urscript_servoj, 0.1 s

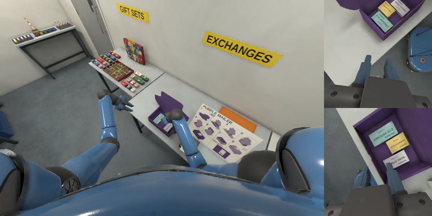R joints -19 -2 112 8 -88 -5, 464 -52 184, 31 26 -92, 44 -89 -10, 36. L joints 13 23 83 34 -106 -101, 574 202 224, 7 -54 -84, -99 9 -14, 30. Torso joints 814. Base. Camera 99 -7 927, 55 -4 -84, -7 -100 0
servoj([-0.3279, -0.0375, 1.9583, 0.1449, -1.5363, -0.0921]) # right
rq_move(156) # right
servoj([0.2210, 0.4017, 1.4489, 0.6000, -1.8542, -1.7561]) # left
rq_move(174) # left
set_torso([0.814])
set_base([0.000, 0.000, 0.0000])

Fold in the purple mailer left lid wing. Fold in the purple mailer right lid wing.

servoj([-0.3294, -0.0347, 1.9545, 0.1436, -1.5362, -0.0908]) # right
servoj([0.2223, 0.4044, 1.4426, 0.6003, -1.8524, -1.7586]) # left
set_base([0.004, 0.051, -0.1069])
